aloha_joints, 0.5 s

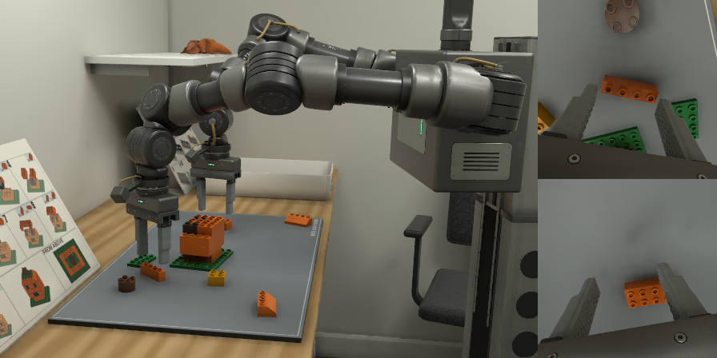R joints 109 12 -127 93 -56 17 -75, 555 -141 858, 0 0 -100, 91 -42 0, 61. L joints 98 2 -128 48 -65 31 1, 671 158 840, -1 0 -100, 65 -76 0, 61. Torso joints 664. Base. Camera 534 1391 1242, -7 -98 -20, -100 6 2
[1.710, 0.028, -2.243, 0.838, -1.137, 0.543, 0.022, 0.56, 1.901, 0.212, -2.213, 1.620, -0.985, 0.294, -1.316, 0.56, 0.664, 0.000, 0.000, 0.000]

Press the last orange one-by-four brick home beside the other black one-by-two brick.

[1.705, 0.021, -2.247, 0.825, -1.133, 0.546, 0.021, 0.56, 1.866, 0.340, -2.220, 1.669, -1.004, 0.221, -1.370, 0.56, 0.666, 0.000, 0.000, 0.000]
